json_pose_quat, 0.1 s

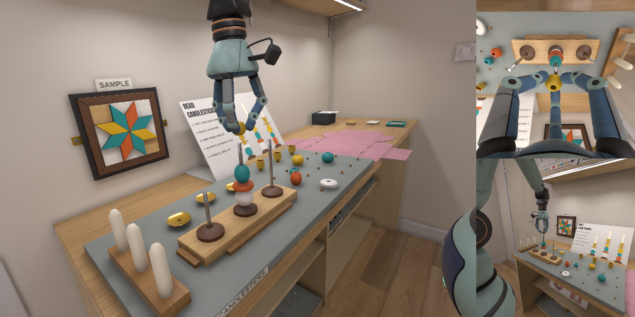R 405 98 1030, -1 0 -100, 50 87 0, 25, tips 0 -22 146, 15 9 144, -20 11 147. Base. Camera 87 421 1109, 68 -67 -31, -72 -69 -9
{"arm": {"position": [0.405, 0.098, 1.030], "rotation": [0.004, -0.257, -0.966, 0.000], "gripper": 0.025, "thumb": [0.000, -0.022, 0.146], "index": [0.015, 0.009, 0.144], "middle": [-0.020, 0.011, 0.147]}, "base": [0.000, 0.000, 0.000]}

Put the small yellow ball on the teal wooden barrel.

{"arm": {"position": [0.405, 0.099, 1.027], "rotation": [0.004, -0.258, -0.966, 0.000], "gripper": 0.010, "thumb": [0.000, -0.017, 0.145], "index": [0.014, 0.009, 0.144], "middle": [-0.014, 0.005, 0.144]}}
